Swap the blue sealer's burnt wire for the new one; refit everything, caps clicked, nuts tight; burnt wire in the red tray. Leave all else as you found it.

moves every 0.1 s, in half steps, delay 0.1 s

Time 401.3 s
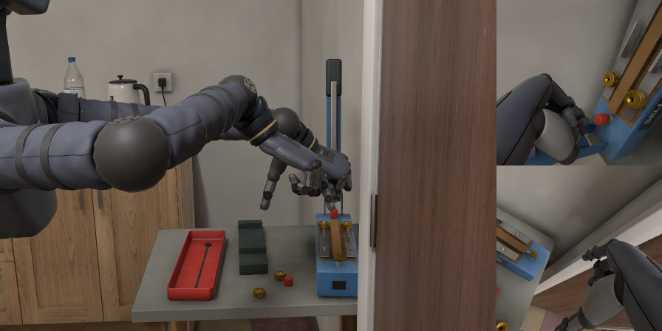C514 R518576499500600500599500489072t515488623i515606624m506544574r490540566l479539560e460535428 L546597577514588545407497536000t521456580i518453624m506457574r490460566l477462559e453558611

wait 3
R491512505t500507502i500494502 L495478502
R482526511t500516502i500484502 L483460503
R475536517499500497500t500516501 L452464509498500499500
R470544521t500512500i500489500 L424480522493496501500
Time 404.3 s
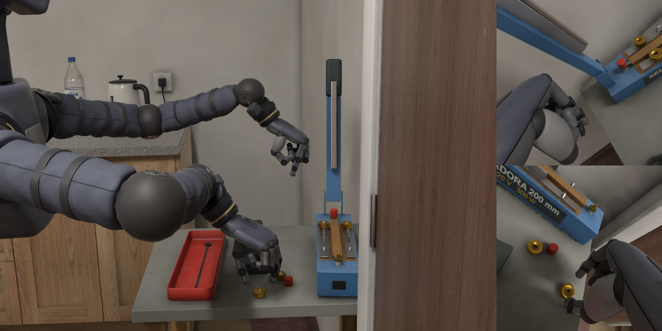C514 R500617511503600500599497489019t515523624i515570625m506544574r490540566l478539560e464554434 L525588605500600500401500512000t521456580i518453624m506457574r490460566l477462559e431561642

R500528500
R499516502
hold
hold
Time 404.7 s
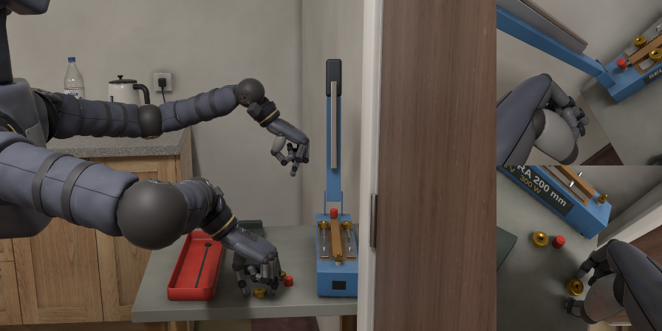C514 R500622511504600499599496489019t515523624i515570625m506544574r490540566l478539560e464557435 L525588605500600500401500512000t521456580i518453624m506457574r490460566l477462559e431561642

hold
Rt500505500i500496500
hold
Rt500505500i500496500
Rt500505500i500495500
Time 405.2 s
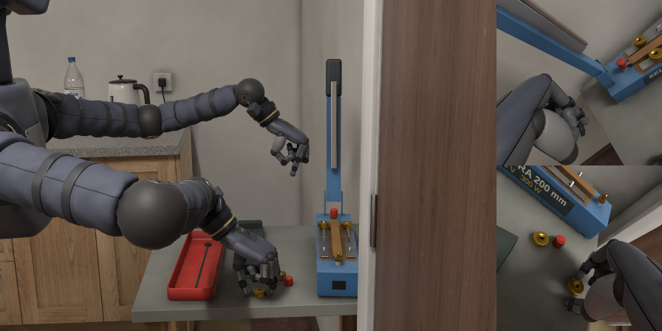C514 R500622511504600499599496489013t515527624i515567625m506544574r490540566l478539560e464557435 L525588605500600500401500512000t521456580i518453624m506457574r490460566l477462559e431561642

Rt500505500
Ri500495500
Rt500502500i500499500
Rt501506498i501493498m500500499r500500499l501500499
